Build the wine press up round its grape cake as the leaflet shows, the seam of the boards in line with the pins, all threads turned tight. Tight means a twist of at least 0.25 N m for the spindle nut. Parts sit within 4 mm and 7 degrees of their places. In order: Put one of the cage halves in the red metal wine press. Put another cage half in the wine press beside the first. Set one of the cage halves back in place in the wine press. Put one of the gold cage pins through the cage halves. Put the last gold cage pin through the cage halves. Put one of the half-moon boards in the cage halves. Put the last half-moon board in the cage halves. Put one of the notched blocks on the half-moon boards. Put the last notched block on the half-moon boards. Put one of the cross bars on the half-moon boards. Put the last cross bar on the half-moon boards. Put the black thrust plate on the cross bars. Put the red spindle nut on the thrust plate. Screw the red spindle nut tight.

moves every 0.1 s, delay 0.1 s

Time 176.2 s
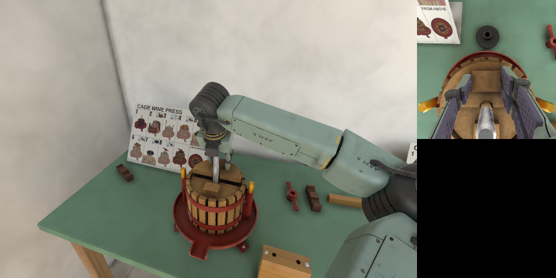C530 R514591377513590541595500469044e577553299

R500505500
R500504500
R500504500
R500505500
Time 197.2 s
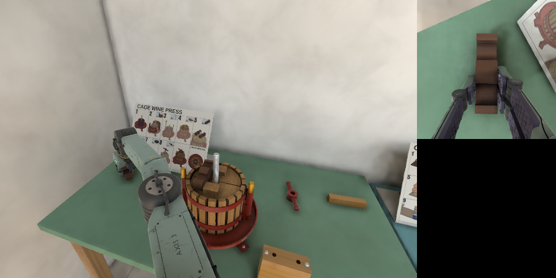C530 R411642426468590531570500571030e479584331

R500483500
R500491500
hold
hold
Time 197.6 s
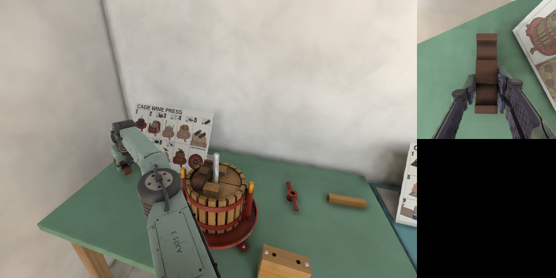C530 R411635426468590531570500571030e479581331

hold
R503496497500501500500
R508492492
R516487484500502500500
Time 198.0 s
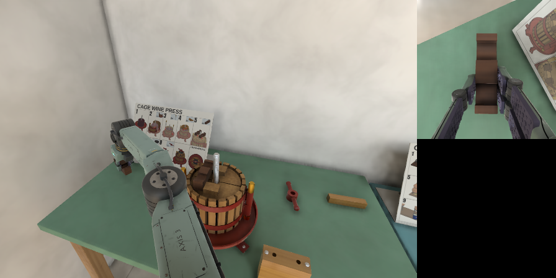C530 R411634426469590531570500571030e482580332

R522482476500504500500
R529476469500506500500
R533472464499508500500
R535471462498510500500
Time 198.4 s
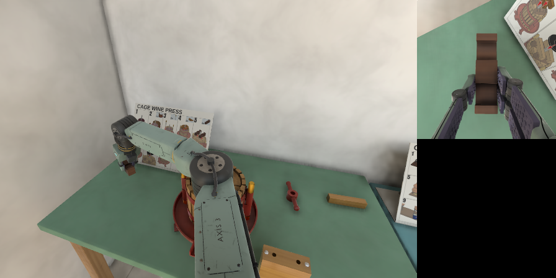C530 R422625414471589535576499565030e507573336

R536470461498511500500
R536469462498512500500
R536469463498513500500
R537469463499514500500
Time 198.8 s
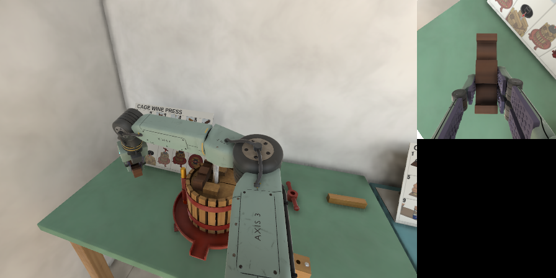C530 R438612397477589539586500551030e529560332

R538469464499514499500e535481482
R540468467499515499500e532491484
R541469472499515500500e530500486
R544469474499515500500e530498483
